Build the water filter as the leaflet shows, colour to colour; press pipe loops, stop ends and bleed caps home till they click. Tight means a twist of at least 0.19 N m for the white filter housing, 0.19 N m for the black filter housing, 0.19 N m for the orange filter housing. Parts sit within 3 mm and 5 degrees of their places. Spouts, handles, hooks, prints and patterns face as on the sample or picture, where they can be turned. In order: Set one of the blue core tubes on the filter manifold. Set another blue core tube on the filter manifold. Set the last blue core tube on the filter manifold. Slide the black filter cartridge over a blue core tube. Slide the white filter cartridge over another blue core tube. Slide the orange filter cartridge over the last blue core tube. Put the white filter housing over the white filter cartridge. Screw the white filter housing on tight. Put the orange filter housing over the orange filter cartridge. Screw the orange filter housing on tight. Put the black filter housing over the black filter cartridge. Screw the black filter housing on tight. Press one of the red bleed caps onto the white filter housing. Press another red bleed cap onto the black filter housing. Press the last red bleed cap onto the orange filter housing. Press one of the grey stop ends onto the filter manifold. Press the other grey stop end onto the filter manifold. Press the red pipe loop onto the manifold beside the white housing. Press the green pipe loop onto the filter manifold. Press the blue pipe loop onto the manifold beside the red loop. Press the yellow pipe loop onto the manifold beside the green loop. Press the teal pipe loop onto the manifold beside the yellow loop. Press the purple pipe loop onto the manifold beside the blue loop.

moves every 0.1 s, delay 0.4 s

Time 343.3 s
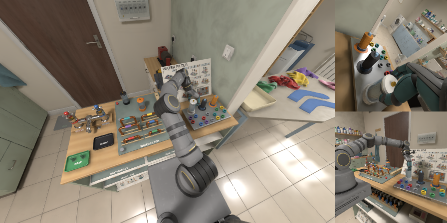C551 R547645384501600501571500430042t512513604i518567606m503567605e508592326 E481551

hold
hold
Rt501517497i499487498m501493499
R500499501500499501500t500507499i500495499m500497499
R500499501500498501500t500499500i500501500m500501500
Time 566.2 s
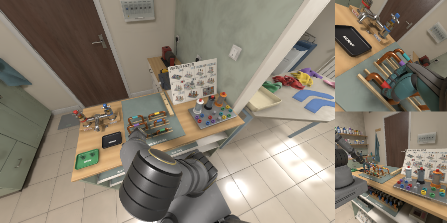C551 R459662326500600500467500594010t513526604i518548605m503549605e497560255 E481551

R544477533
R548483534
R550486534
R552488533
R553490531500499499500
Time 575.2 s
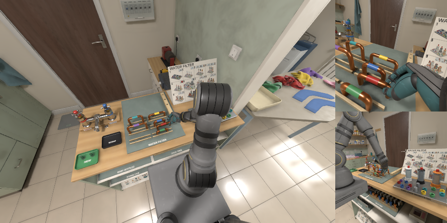C551 R505658353448583481466501594008t513527604i518548605m504548606e533553295 E481551

R556486512499499500500
R562496513
R563501513500499500500
R563504513
R563506513500499500500
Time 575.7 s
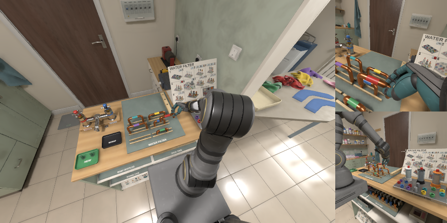C551 R514639355447583481466500594008t513527604i518548605m504548606e534550284 E481551

R563508513500499500500
R562510512
R561513512500499500500
R560517512
R554522511500499500500
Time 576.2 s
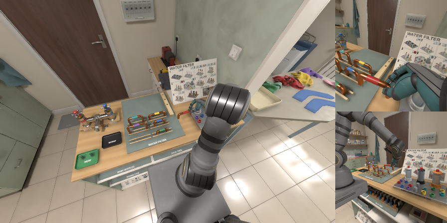C551 R543639361447583480465501594008t513527604i518548605m504548606e541555297 E481551

R546525509
R531526507501500500500
R518524504
R507516502
hold
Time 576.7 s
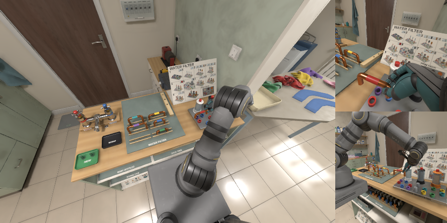C551 R573647367447582478463501593008t513527604i518548605m504548606e557572313 E481551

hold
hold
hold
hold
hold
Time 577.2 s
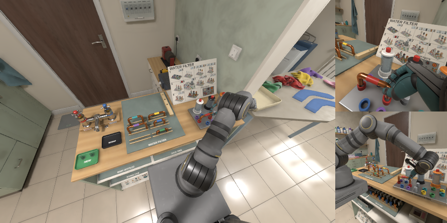C551 R580655368447582479463500593008t513527604i518548605m504548606e562578315 E481551

R499499500
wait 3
R501501501499501502500
R501503502498501503500
R501505502498501503500
R500506501
R500506500
R500505500
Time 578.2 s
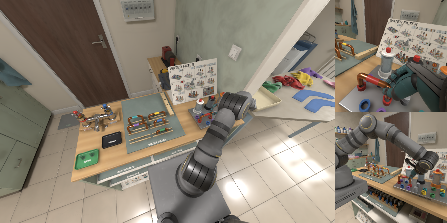C551 R580655368446581479464500593008t513527604i518548605m504548606e562579315 E481551

R500506500
R500506500
R500506500
R500505500
hold
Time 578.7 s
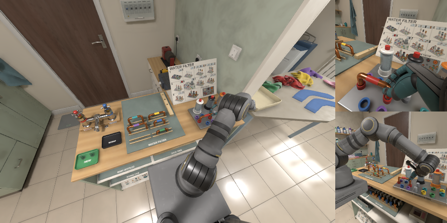C551 R580657368445580478464501593008t513527604i518548605m504548606e563580316 E481551

hold
R499500500t503521491m500492495
hold
hold
Rt502516494i499489496m500494497
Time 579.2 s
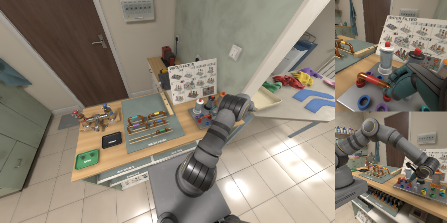C551 R580660368445580478464501593008t513527604i518548605m504548606e564582316 E481551

Rt501506499i500496499m500498500
Rt500499500i500501500m500501500
Rt500499500i500501500m500501500
Rt500499500i500502500m500502500
Rt500498500i500502500m500502500
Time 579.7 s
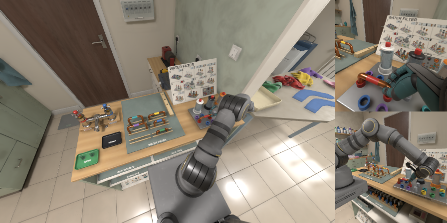C551 R580660368445580478464501593009t514527604i518549606m503549605e564582316 E481551

Rt500495500i500507500m500506500
Rt500494500i500508500m500508500
Rt500496500
Ri499503500
hold
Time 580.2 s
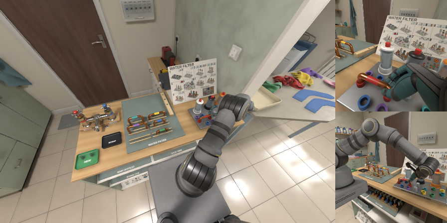C551 R580660368445580478464501593016t513524605i518553606m503552605e564582316 E481551

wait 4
R500499501
R500497501
R500488500
R499479500500500499500
R495479500502500494500
R491485501504500489500
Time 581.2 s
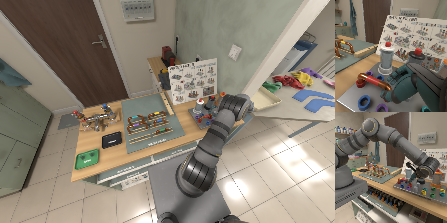C551 R580660368445580478464501593026t513520605i517559606m503559605e564582316 E481551

R486493501506500485500
R485498501507499483500e473474491
R485501500507499481500
R485501500507499481500
R485501500507500481500
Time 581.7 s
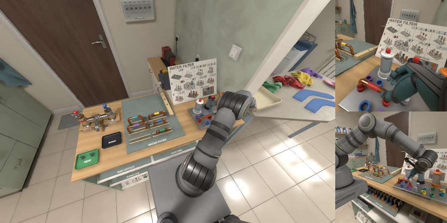C551 R578653369452586481465501594026t513520605i517559606m503559605e558573313 E481551

R485501501507500482500
R486501501506499483500
R488501500505499485500
R490501500504499488500
R492501501503500491500
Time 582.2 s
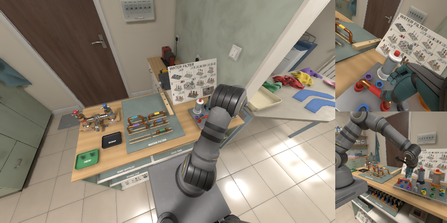C551 R572654369479597492464500593026t513520605i517559606m503559605e546562306 E481551

R496503501502500495500
R498506501
R500507500
R500506500
R500506500
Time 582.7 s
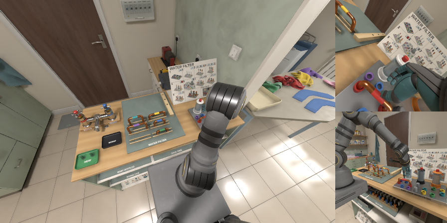C551 R568654369499600499463500593026t513520605i517559606m503559605e542557301 E481551

R500508501t499500500
R500510501
R499512501
R499513501
R499514501
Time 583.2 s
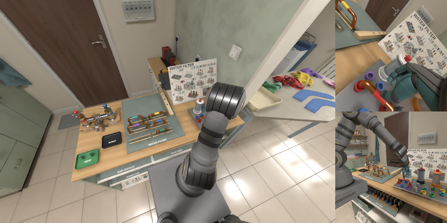C551 R568656370500600500463500593026t513520604i517559606m503559605e542558302 E481551

hold
hold
Rt499499502
hold
hold
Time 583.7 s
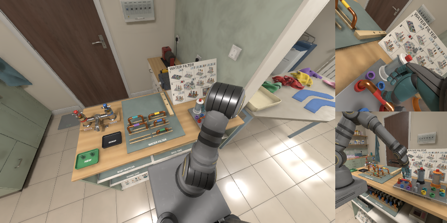C551 R568657370501600499463501593026t513520604i517559606m503559605e542558303 E481551

R500501501t499498502
R499488501
R494469501t500498501m500501500
R486452500
R472450499t501501499
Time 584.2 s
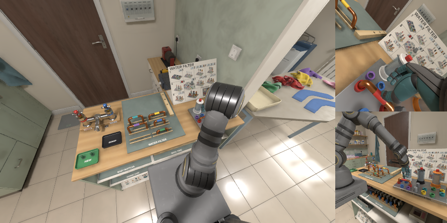C551 R568656370501600499464501593026t512520604i517559606m503559605e542558303 E481551

R460457499
R450468498500501500500
R445476497
R442484495
R440489493
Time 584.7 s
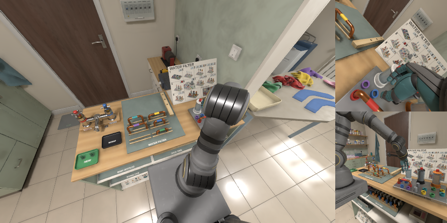C551 R563642369500600500463500593027t512519605i517559606m503559605e538553293 E481551

R440494491
R440497489
R441500487
R441502484500501501500
R442504482
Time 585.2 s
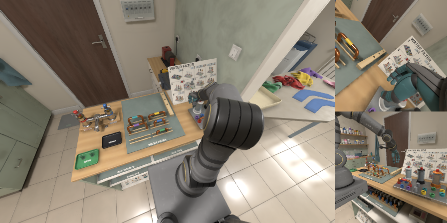C551 R538632367501600500464500593027t512520605i517559606m503559605e533548276 E481551

R442506480
R444508477
R445510475
R447511473
R448512471
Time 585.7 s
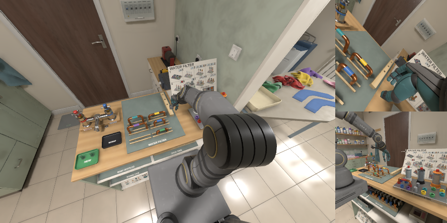C551 R508632359501600500465500594027t512520605i517559606m503559605e531548267 E481551

R449513469500501501500
R450515467
R451516466
R453518466
R457518467
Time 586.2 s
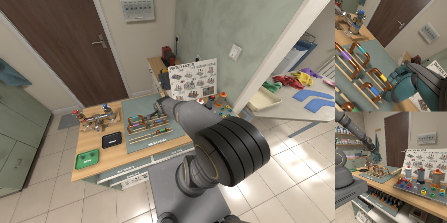C551 R484637346501600501465500594027t512520605i517559606m503559605e526548264 E481551

R462518470
R471517476499500500500
R480516483
R490511491
R496505497
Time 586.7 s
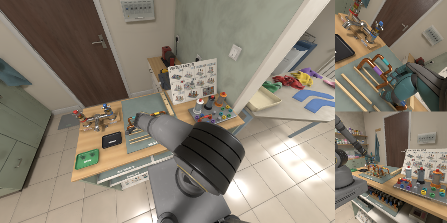C551 R464643332500600501466499594027t513520605i517559606m503559605e519550262 E481551

hold
hold
hold
hold
hold
